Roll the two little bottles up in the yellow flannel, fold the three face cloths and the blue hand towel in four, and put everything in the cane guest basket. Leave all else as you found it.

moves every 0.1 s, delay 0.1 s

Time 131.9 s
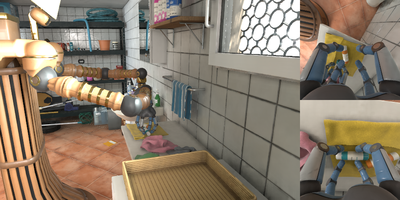C514 R492645598500600500543500590057t500461679i538500678m500538679r461500679e475570495 L484622642499600500510500600060t500540679i540500679m500460679r460500679e402559707

Rr501500500
hold
hold
R499495499 L499500499
R499491499 L499501497
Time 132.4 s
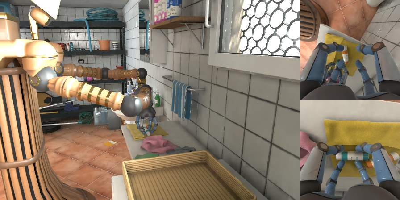C514 R492645598500600500543500590058t500461679i538500678m500538679r461500679e475570495 L484622643499600500510500600060t500540679i540500679m500460679r460500679e402559707

R499487499 L499502495
R499485500 L500504493500499499500
R499483499 L500506491
R499482497 L501508489
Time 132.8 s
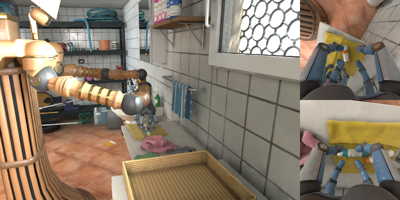C514 R492638598500600500543500590058t500461679i538500678m500538679r461500679e476567495 L484624640500600500509500600060t500540679i540500679m500460679r460500679e403561706

R496483490e501491492 L502510485e510503490
R492485482e500491485 L503512480
R489486474 L503513479
R488487471 L502515480
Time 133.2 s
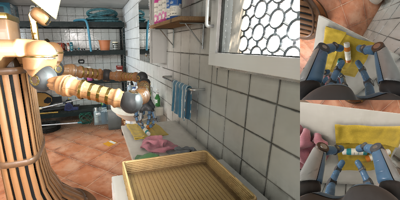C514 R490632593500600500543499590058t500461679i538500678m500538679r461500679e476564490 L485629633500600500509500600060t500540679i540500679m500460679r460500679e406562702

R490491476 L501515485500500500500
R493495484 L501514492
R495498491 L500514497
R496499494 L499514500
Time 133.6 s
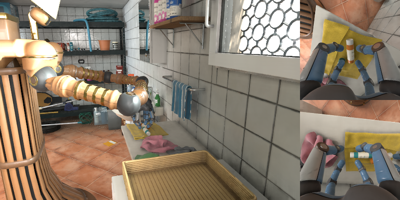C514 R487629583500600501543499590058t500461679i538500678m500538679r461500679e474564480 L486636628500600500509500600060t500540679i540500679m500460679r460500679e409566698

R496500496 L499514501
R497499496 L499514500
R498499497 L499512499e501504497
R499499498 L499510500
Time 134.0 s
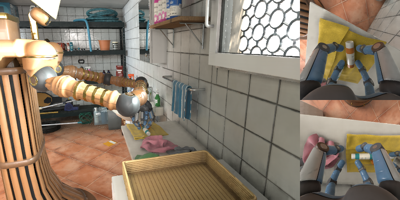C514 R486629582500600501543500590058t500461679i538500678m500538679r461500679e473564478 L486643628500600500509500600060t500540679i540500679m500460679r460500679e409570697

L499507500
L498505500
hold
hold
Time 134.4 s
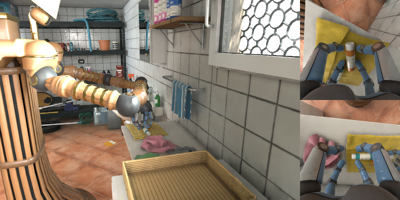C514 R486629581500600500543500590058t500461679i538500678m500538679r461500679e473564478 L486645628500600500509500600060t500540679i540500679m500460679r460500679e408571697

hold
Lt500495500i494500500m500506500r505500500
Lt500489500i489500500m500512500r510500500
Lt500488500i488500500m500513500r511500500
Lt500488500i487500499m500513499r512500500
Lt500500499i498500498m499503498r502500499
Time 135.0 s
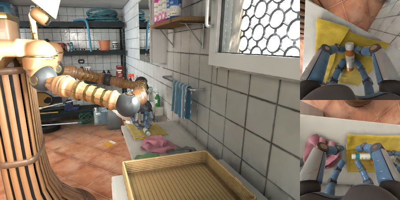C514 R486629581500600500543500590058t500461679i538500678m500538679r461500679e473564478 L486645628500600500509500600041t500530679i531500680m501469680r468500679e408571697

Lt500498497i494501496m499507495r506499496
Lt500495496i490501494m498511494r509498494
Lt500493497i489501495m498511495r510498495
hold
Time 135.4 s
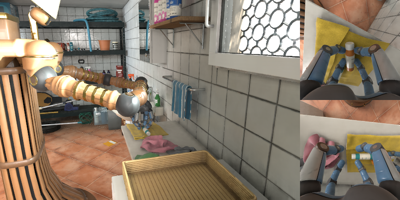C514 R486629581500600500543500590058t500461679i538500678m500538679r461500679e473564478 L486645628500600500509500600038t500529678i529499678m501472678r470501678e408571697

Li490502496r509497496
hold
Li491503496
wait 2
L499498501
L499497502
L499497502500501500500t500494497i491504496m497509496r509496496
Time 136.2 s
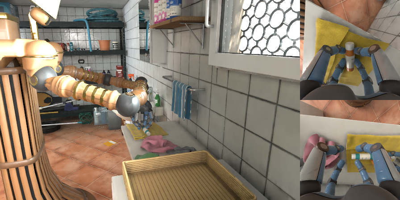C514 R486629581500600500543500590058t500461679i538500678m500538679r461500679e473564478 L486645628500600500509500600038t500529678i529499678m501472678r470501678e408570697

L498497501500503500500
L498498500500505500500
L498499500500506500500
L497499499500506500500
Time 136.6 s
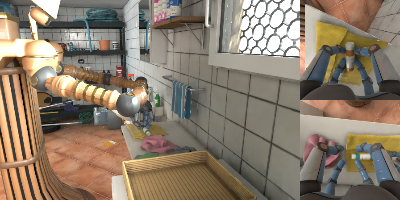C514 R486629581500600500543500590058t500461679i538500678m500538679r461500679e473564478 L486644629500600500515500599038t500529678i529500678m501471678r470501678e408570698

L496499499500507500500i491504496m496509496r509496496
L496499499500507500500
L496499499500506500500
L496499498500506500500
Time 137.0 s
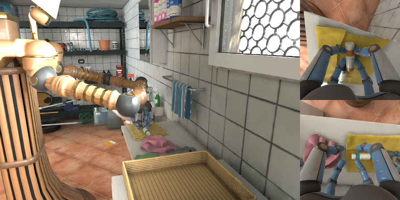C514 R486629581500600500543500590058t500461679i538500678m500538679r461500679e473564478 L485644629500600500524500597038t500529678i529500678m501471678r470501678e408570698

L496499498500507500500
L496499499500507500500
L496499499500506500500i491505496m495509496r509495496
L496499499500506500500
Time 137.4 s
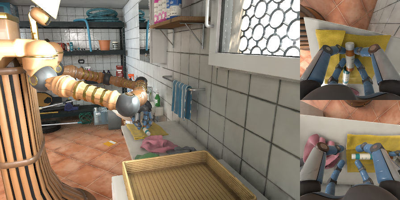C514 R486629581500600500543500590058t500461679i538500678m500538679r461500679e473564478 L483644628499600500535500594038t500529678i529500678m501471678r470501678e407569699

L496499499500507500500
L497499499500505500500
L497500499500503500500e502496500
L498501499500502500500e502498499
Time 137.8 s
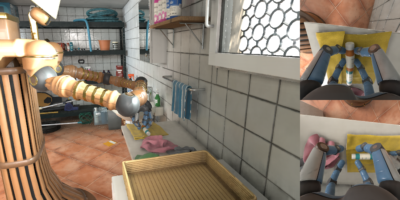C514 R486629581500600500543500590058t500461679i538500678m500538679r461500679e473564478 L482645627499600500542500591038t500529678i529500678m501471678r470501678e407568699

L499501499
hold
Li491506496m494509496r510494496
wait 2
Lt500497499i496503498m497505498r505497498
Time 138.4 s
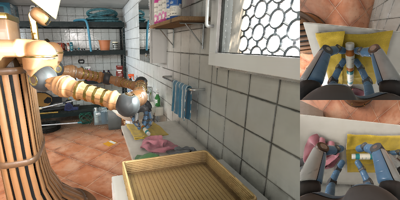C514 R486629581500600500543500590058t500461679i538500678m500538679r461500679e473564478 L482645627499600500543500590038t500529678i529500678m501471678r470501678e407568699

Lt500499500i500499500m500501500r500501500
Lt500501500i501500500m500499500r499500500
Lt500502500i501500500m500498500r498499500
Lt500502500i502501500m499498500r498499500
Lt500503500i503501500m499497500r497499500
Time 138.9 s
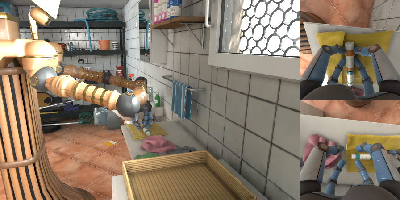C514 R486629581500600500543500590058t500461679i538500678m500538679r461500679e473564478 L482645627499600500543500590042t500531678i531499679m502470679r468501678e407568699

Lt500506500i507501500m499492500r494499500
Lm499493500r495499500
L499500500t500504500
hold
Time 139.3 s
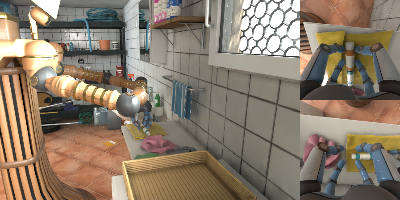C514 R486629581500600500543500590058t500461679i538500678m500538679r461500679e473564478 L482645627499600500543500590055t500537678i537500678m501463679r462500678e407568699

hold
hold
Li501500500
hold
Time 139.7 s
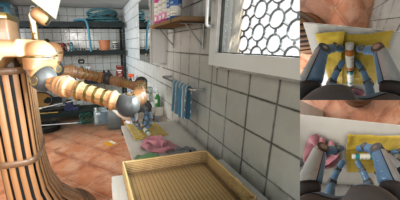C514 R486629581500600500543500590058t500461679i538500678m500538679r461500679e473564478 L482645627499600500543500590057t500538678i538500679m501462679r462500679e407568699

hold
L499496500
R499500501 L499492500
R499500502 L499489500
R498501503 L499488500
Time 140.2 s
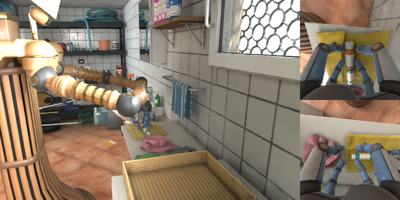C514 R486629582500600500543500590058t500461679i538500678m500538679r461500679e474564478 L482643627500600500543500590057t500538678i539500679m501462679r462500679e407567699

R498501504 L499487500
R498501504 L499486500
R497502505 L497486500
R496502506 L494487501
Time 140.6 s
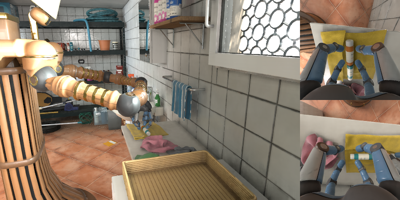C514 R485630584500600500543500590058t500461679i538500678m500538679r461500679e474565480 L482637627500600500543500590057t500538678i539500679m501462679r462500679e408565700

R496503507 L490489504
R496503507 L486490506
R496503507e502500507 L484491506e491495510
R497502506 L485493505
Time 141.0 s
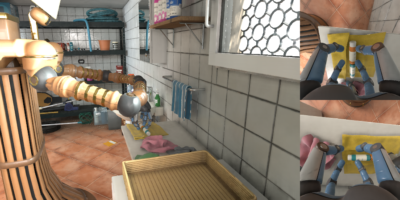C514 R484632587500600500543500590058t500461679i538500678m500538679r461500679e474566482 L477633629500600500543500590057t500538678i539500679m501462679r462500679e405564703

R497501504 L488495504
R498501503 L491497502
L495498502
hold
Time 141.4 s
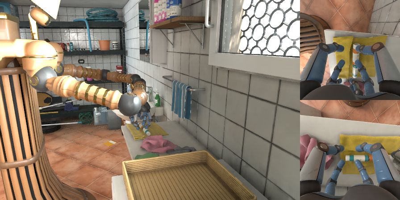C514 R483633588500600500543500590058t500461679i538500678m500538679r461500679e475565484 L473631631500600500543500590057t500538678i539500679m501462679r462500679e402562706

hold
hold
R498500500t500505500i496500500m500494500r506500500 L497501499t500496500i495500500m499506500r505500500
R496502501t500511500i490500500m500489500r511500500 L494503500t500490500i489500500m499511500r510500500
R495504503t500502500i497500500m500496499r504500499 L492505501t500499500i497500499m500504499r503500499
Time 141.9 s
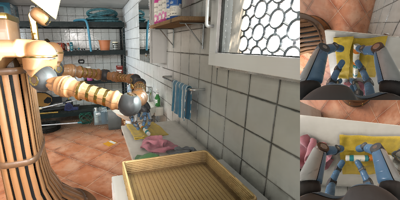C514 R483633589500600500543500590052t500464679i536500678m500536679r464500679e475566485 L472632631499600500543500590052t500536678i537500679m500464679r464500679e401563707

R495505503t500505498i491500497m500491496r509500496 L491507501t500495498i492500497m500508496r508500497
R495507503t500503500i497500500m500497500r503500500 L491509501t500497500i497500500m500503500r503500500
R494508503 L491510501t500497501i498500501r502500501
R495509502t500502501i499500502r500500502 L492511500t500498502i499500502r501500502
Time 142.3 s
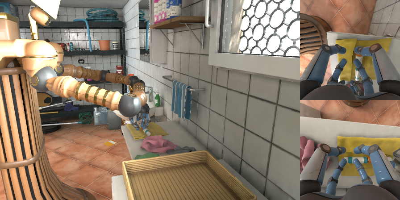C514 R481636590500600500543500590038t500471678i529500678m500528678r472500678e474568486 L469635632499600500543500590038t500530678i529500678m500472678r471500678e398565708

R496510502t500502499i496500499m500496499r503500499 L494511500t500499500i498500500m500502500r502500500
R497511501t500501500i499500500m500499500r501500500 L496512499t500495498i492500497m500507497r508500497
R497511500 L497512499t500499500i499500500m500500501r501500500
R498510500 L498510499m500498501
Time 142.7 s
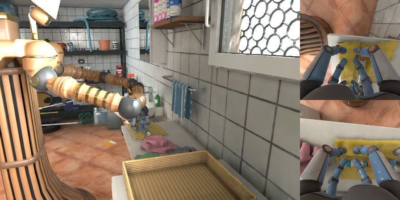C514 R480641591500600500543500590035t500473678i527500678m500526678r473500678e474571487 L467641632499600500543500590032t500527678i525500677m500475677r475500677e397569708

R499509500m500501500 L499509499
R499507500e500501502 L499507499e501501499
R499505500 L499504499
hold
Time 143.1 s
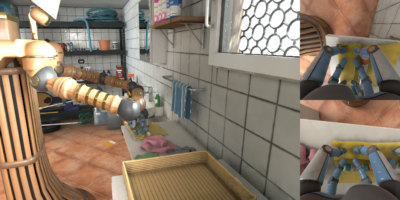C514 R479645591500600500543500590036t500472679i528500678m500527679r472500679e473572487 L466645631499600500543500590036t500528679i527500679m500472679r473500679e396570708

hold
hold
L500500500
R499500499 L500501500
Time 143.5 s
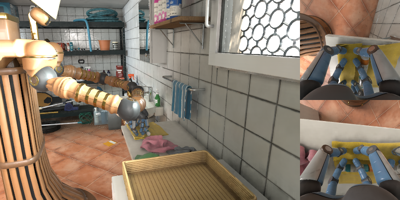C514 R479645591500600500543500590036t500472679i528500678m500528679r472500679e473572487 L467645631499600500543500590036t500528679i527500679m500472679r473500679e397570708

R499501499 L499501499
R499501500 L499501499
R499501500 L499501500
R499501500 L499502500
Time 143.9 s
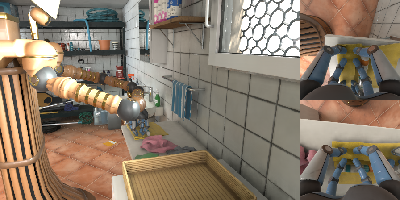C514 R479646591500600500543500590036t500472679i528500678m500527679r472500679e473573487 L467646632499600500543500590036t500528679i527500679m500472679r473500679e396570708

R499501499
R499501499 L499502499
R500501500
R500502500
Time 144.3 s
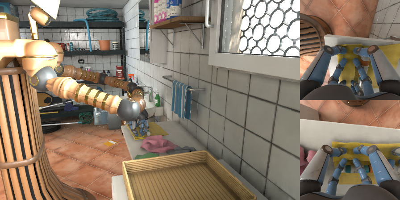C514 R479646591500600500543500590036t500473679i528500678m500527679r472500679e473573487 L467646631500600500543500590036t500528679i527500679m500472679r473500679e396570708

Lr499500501
hold
Ri500501501m500501501 Lr498500501
hold
Rt500499501r499500501
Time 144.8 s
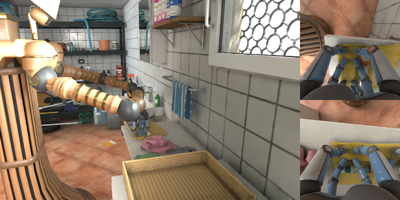C514 R479647591500600500543500590035t500473679i528500679m500527679r473500679e473573487 L467646631500600500543500590036t500528679i527500679m500472679r473500679e396570708

Rt500504500i495500500m500495500r504500500 Lt500495500i496500500m500505500r505500500
Rt500505500i494500500r505500500
Rt500505500i494500500m500495500r505500500 Lt500495500i495500500m500505500r505500500
R499501499t500505500i494500499m500494500r505500500 Lt500495500i495500500m500506500r506500500
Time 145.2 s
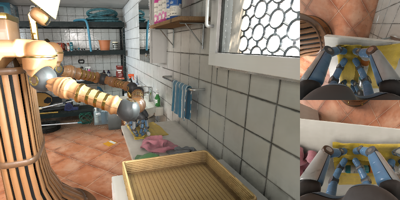C514 R479646591500600500543500590029t500476679i524500680m500525679r476500679e473573487 L467646631500600500543500590028t500523679i525500679m500475679r476500679e397570708

Rt500505500i493500499m500494499r505500500 Lt500495500i495500500m500506500r506500500
Rt500505500m500493499r506500500 Lt500495500i495500500m500507499r507500499
Rt500505500i494499500m500492499r506500500 Lt500494500i494500500m500508499r508500499
Rt500505499i494499499r506500499 Lt500494500i494500500m501508499r508500499
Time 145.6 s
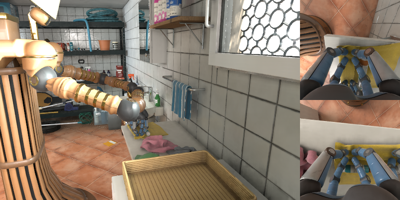C514 R479646591500600501543500590019t500482679i518501679m500520680r481500680e473573487 L467646631500600500543500590019t500519680i520500679m499480680r479499680e397570708

Rt500506499i494499499m500493499r507500499 Lt500493499i493500499m501507499r503501498
Rt500506500i493500499m499492499r507500499 Lt500493499i493500499m501509498
Ri493500499m499496498r507500499 Lt500493499i492500499m501508499
Rt500502499i492500499r503500499 Lt500497499i494500498m501503498
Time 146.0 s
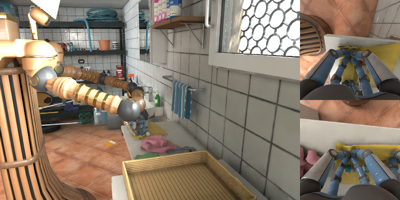C514 R479646591500600501543499590012t500486680i515500680m501517681r485500680e473573487 L467646631500600500543500590009t500513680i516500680m499485681r480499680e396570708

Ri491499499m500498498 Lt500491495i488500493m501513493r513501494
Rt500506497i491499495m500492496r509499495 Lt500485491i479500487m501521487r521501489
Rt500512494i484499489m500483491r518499490 Lt500482489i474501483m501527483r526501485
Rt500517490i478499483m500476486r525499485 Lm501525485
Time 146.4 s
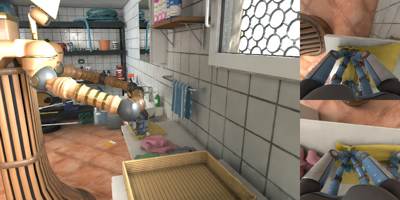C514 R479646591500600501543500590009t500487680i511501681m500515680r485501680e473573487 L467646631500600500543500590002t500510679i514498680m499488679r486500678e397570708

Rt500517490i477499484m501476485r526498484 Li481502488r521500488
Lm501523485
hold
hold
Lr520500487
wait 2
R499500499 L498500501
R499498499 L498499501
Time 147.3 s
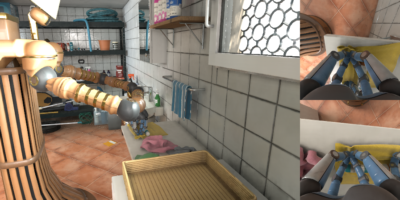C514 R479646591500600501543499590004t500489679i509500678m499512678r487503680e473573487 L467646631500600500543500590001t500509679i508499677m498489679r488500678e396570708

R499496499 L498496501
R499493498 L499494501
R499491498 L499492501
R500491499 L499491500
